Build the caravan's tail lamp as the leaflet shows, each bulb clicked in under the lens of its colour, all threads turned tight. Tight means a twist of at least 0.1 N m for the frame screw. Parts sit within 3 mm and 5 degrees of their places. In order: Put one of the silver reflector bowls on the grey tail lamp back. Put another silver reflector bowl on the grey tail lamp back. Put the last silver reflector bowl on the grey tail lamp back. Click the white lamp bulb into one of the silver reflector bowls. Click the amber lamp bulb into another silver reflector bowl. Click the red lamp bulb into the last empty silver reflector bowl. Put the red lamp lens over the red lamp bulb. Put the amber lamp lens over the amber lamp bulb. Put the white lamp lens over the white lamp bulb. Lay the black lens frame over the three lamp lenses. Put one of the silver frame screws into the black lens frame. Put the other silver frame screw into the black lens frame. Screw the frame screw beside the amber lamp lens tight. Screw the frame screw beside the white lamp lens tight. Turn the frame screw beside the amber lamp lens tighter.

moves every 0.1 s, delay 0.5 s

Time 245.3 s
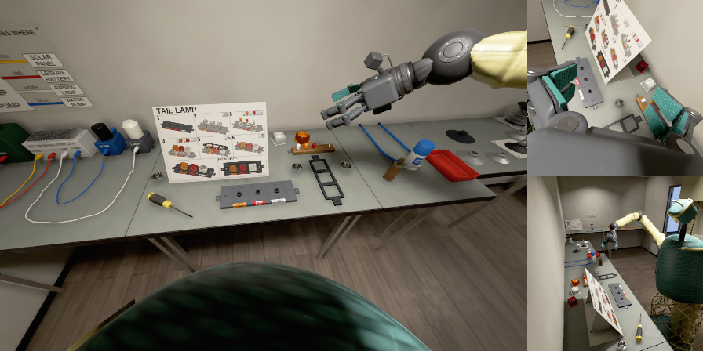C547 R547558365429562533545505589112e666508257 E513548

hold
R499498500
R499495500e500495500
R500490500e500489500
R500485500e500485500
R499481500e500482500
R499477500e499479499
R499476500e499479499
R499479499e500481500
R499481500e500481500
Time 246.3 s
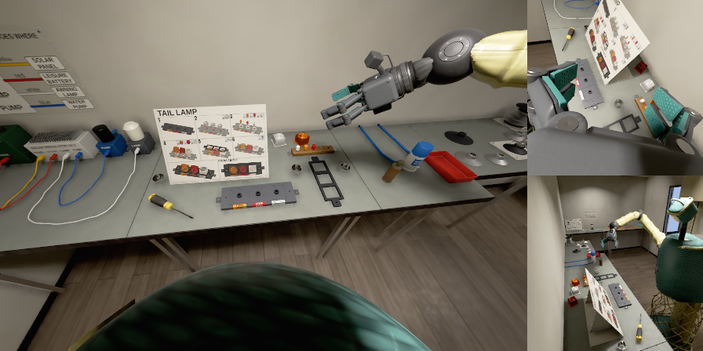C547 R547558366429562533545505589112e666509257 E513548

R500483500e500481500
R500482500e500481500
R499479500e500480500
R499480500e500481500
R499482500e500481500
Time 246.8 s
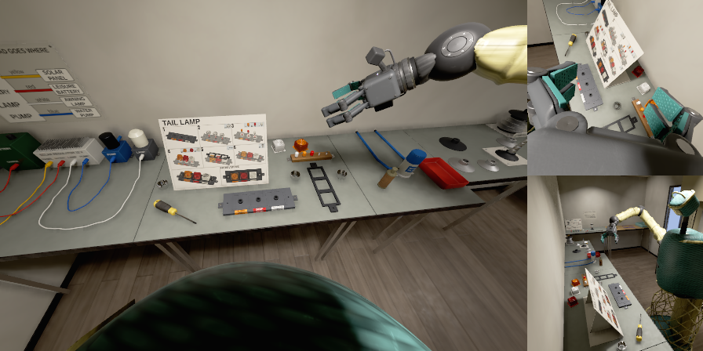C547 R547556365429562533545505589112e666509256 E513548

R499483500e500482500
R500482500e500482500
R500482500e501482500
R499480500e500481500
R499480500e500481500
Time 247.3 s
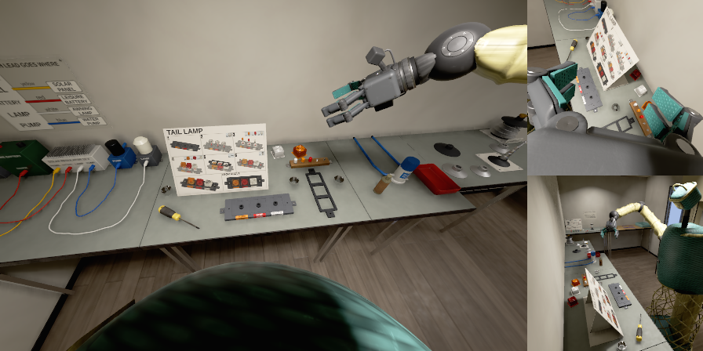C547 R547556366429562533545505589112e666508256 E513548

R499481500e500481500
R499482500e500481500
R499482500e500482500
R500482500e500482500
R500481500e500481500
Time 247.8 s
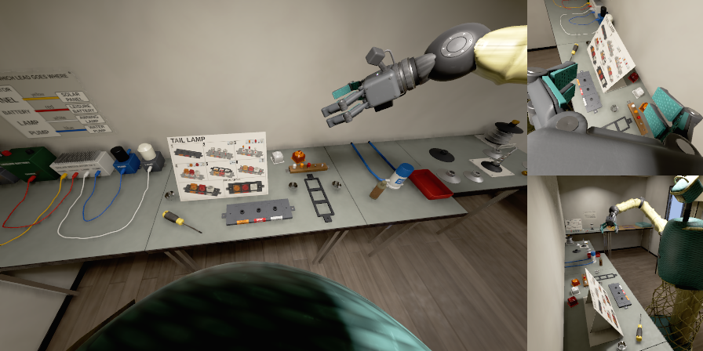C547 R547556366429562533545505589112e666508256 E513548

R499481499e500481500
R499481500e500481500
R499481500e500481500
R499484500e501482501
R499488500e501484502
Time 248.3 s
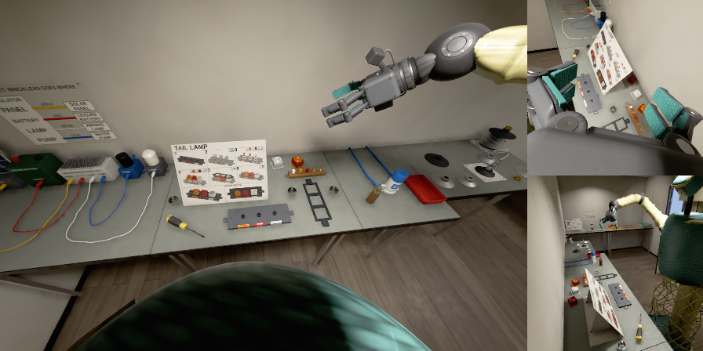C547 R547556366429562533545505589112e666508256 E513548

R500493500e501490501
hold
hold
hold
hold
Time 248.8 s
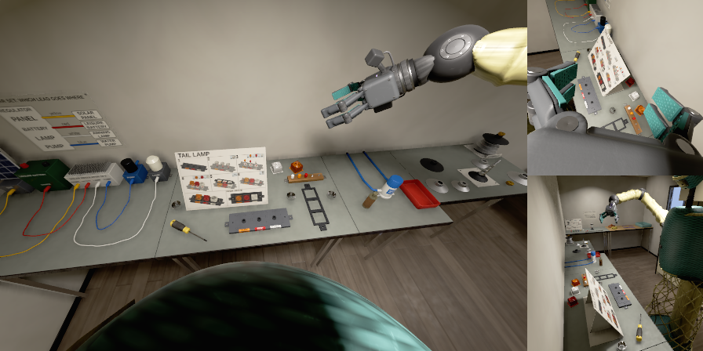C547 R546557365429562533545505589112e666509256 E513548

hold
B500500502
B498500510
B496500523
R497500500 B494500536
R496500501 B492500548
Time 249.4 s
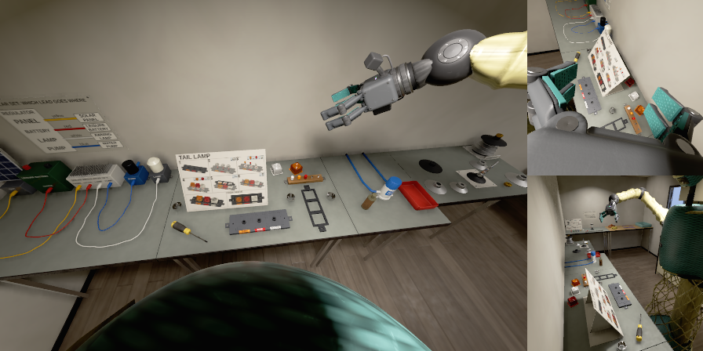C547 R547558365429562533545505589112e666508257 E513548

B491499558
B490499566
R498499500 B488499570
B488499572
R498499499 B488499573
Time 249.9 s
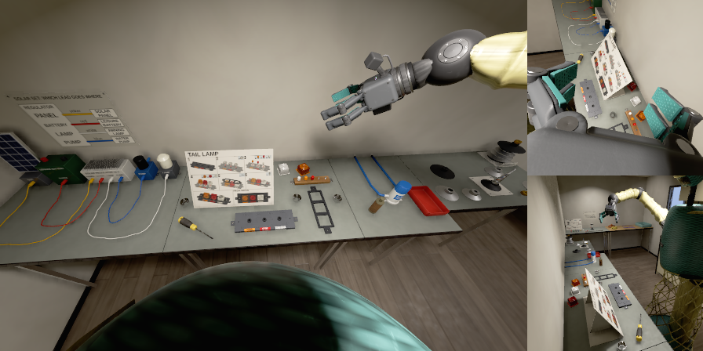C547 R546558365429562533545505589112e666508257 E513548

B489499570
B490499564
R501500500 B491499557
B492500548
R500499499 B494500535
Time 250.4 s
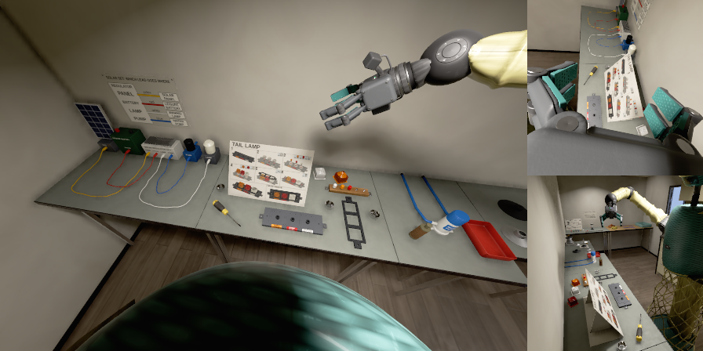C547 R546558366429562533545505589112e666508257 E513548

B496500524
R501500499 B498500510
R502500499
hold
hold
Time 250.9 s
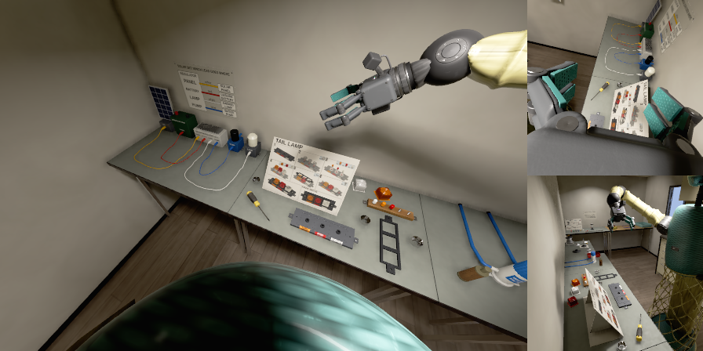C547 R546559366429563533545505589112e666508257 E513548

hold
E499500
E484499
E455498
E422496
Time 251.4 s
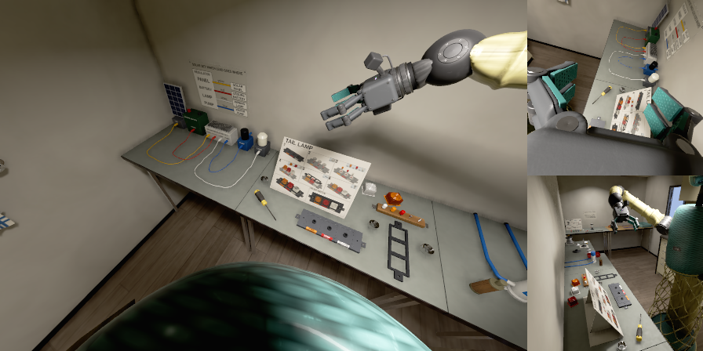C547 R547558365429562533545505589112e666508257 E513548

E398495
E392494
E407495
E438497
hold
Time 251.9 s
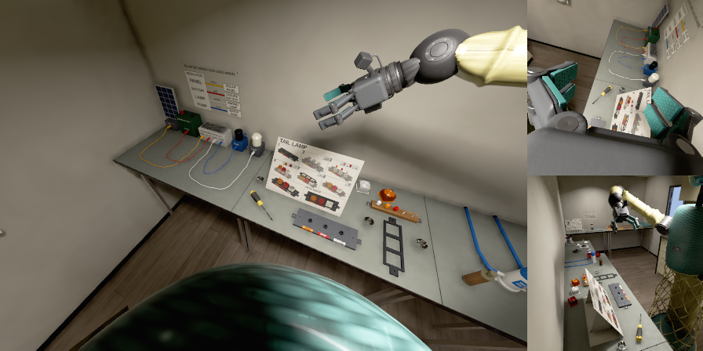C547 R538558368427562528539505592112e664508267 E509548

hold
hold
hold
hold
hold
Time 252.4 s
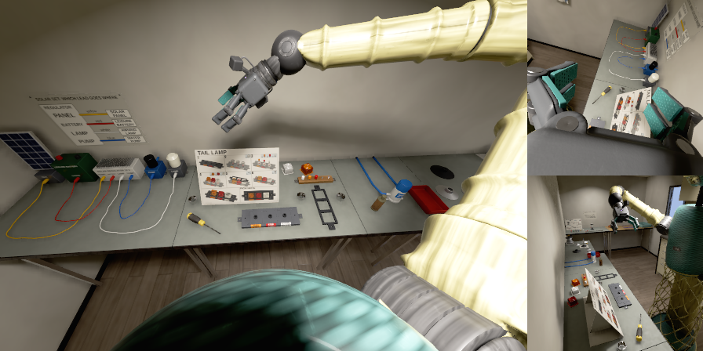C545 R468559367423562489490505599112e627509341 E481546

hold
R500500500
R500501501501499500500
R501503502503499500500
R503505503504498499500
R504507505505497499500
R505508507507496499500e501499499
R506510508509496498500e501497497
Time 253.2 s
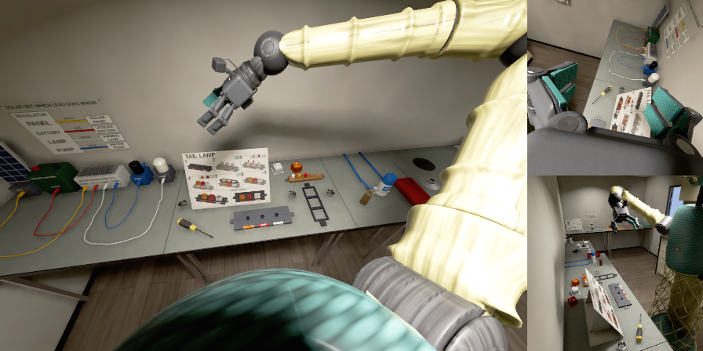C545 R462559366423562486485505599112e622509346 E478546

R507512509510495498500e501499498
R509514510511494498500e502500498
R510515511512493497500e502500498
R512518512513492497500e502500498
R513519514514491496500e503500498
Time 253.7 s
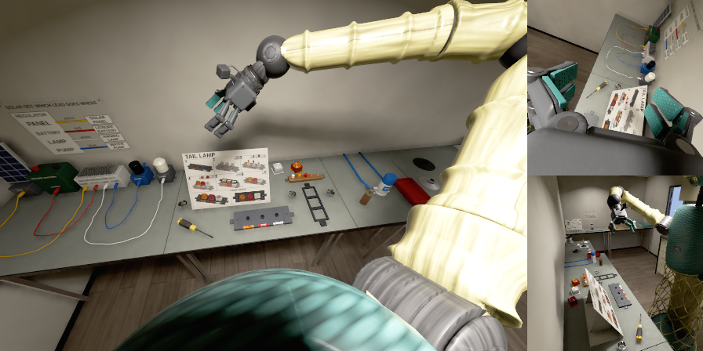C545 R464563369425565488480494598112e623509346 E478546

R515519515515490496500e503500498
R516521515516489495500e503500498
R518522515517488494500e503501498
R519524516517487494500e503500497
R521524517518486493500e503499497
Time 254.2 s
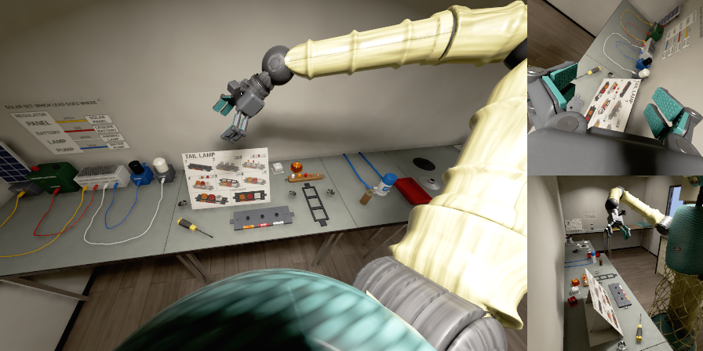C545 R470572375429570494466474590112e624510345 E478546

R523525517518485492500e503499497
R524526516518484492500e502500497
R526527516519483491500e504500496
R528527517519482490500e504500496
R529527517518481489500e503500497
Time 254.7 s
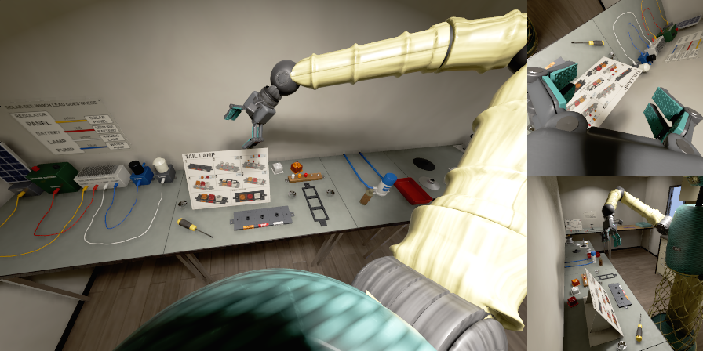C545 R480584385436577501444452567112e626511344 E478546

R530527516518480488500e503500497
R532528515518479487500e503500497
R533528514517478487500e503500497
R534527513516477486500e503500497
R535527512515477485500e503500496
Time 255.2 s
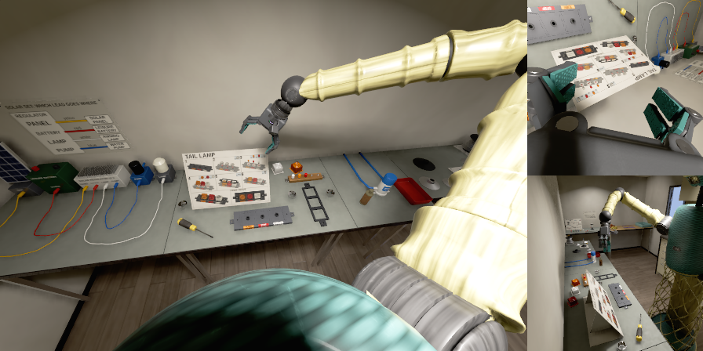C545 R494599394446584510420446524112e629512342 E478546

R536527512514476485500e503500496
R536526511514475484500
R537525509513475484500
R537524508511475484500
R537524507510475483500
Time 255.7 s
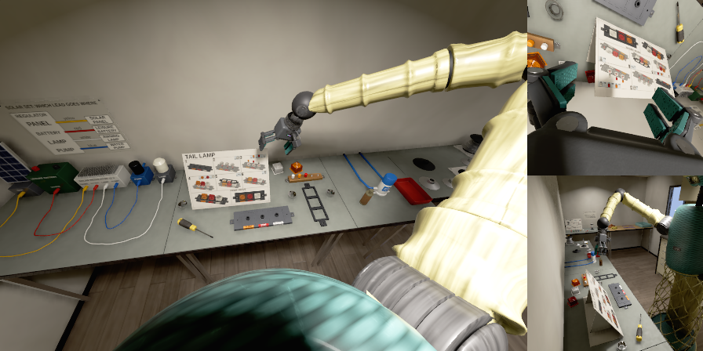C545 R513615403461590519410467471112e633514341 E478546

R537523507510475483500
R536521505508475483500
R536521503507475483500e503500497
R536520503506475483500e504502497
R535519502505475483500e504502497
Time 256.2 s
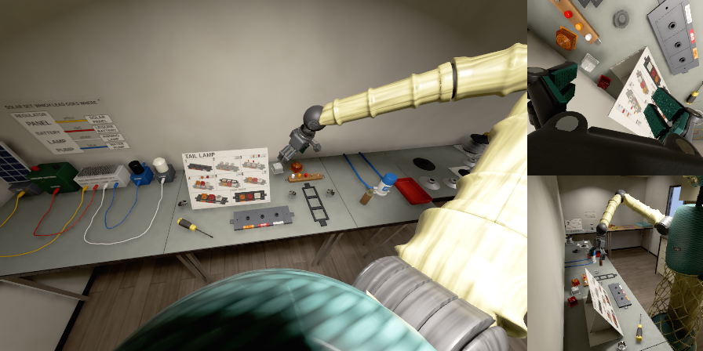C545 R534629409476594526432503427112e636516338 E478546

R533518501504476484500e503502498
R532517500503477484500e504502498
R531515499503478484500e503502498
R530515499502478484500e503502498
R529514498501479485500e502502498
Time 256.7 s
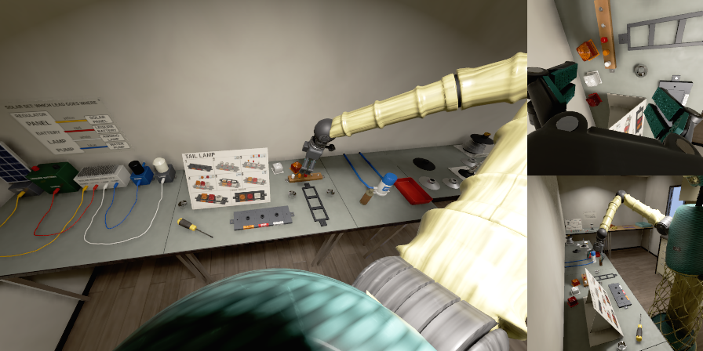C545 R554641411491595531480529407112e639517336 E478546

R527512498501481486500e503502497
R525511497500481486500e504502497
R523511497499482487500e503502498
R522510497499483488500e503502498
R520509497499484489500e503502498
